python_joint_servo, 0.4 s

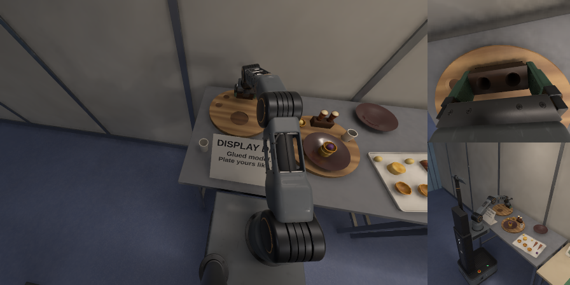R joints -12 59 56 -7 43 -165, 729 121 46, 39 0 -92, 1 -100 1, 94. Torso joints 509. Base. Head 9 57. Camera 9 178 643, 53 9 -84, 16 -99 0
arm.servo_j([-0.201, 1.025, 0.972, -0.120, 0.754, -2.878])
arm.gripper.move(0.094)
torso.move(0.509)
base.move(0.000, 0.000, 0.000)
head.move(0.164, 1.003)

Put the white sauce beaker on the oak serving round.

arm.servo_j([-0.215, 0.896, 1.007, -0.126, 0.849, -2.852])
arm.gripper.move(0.060)
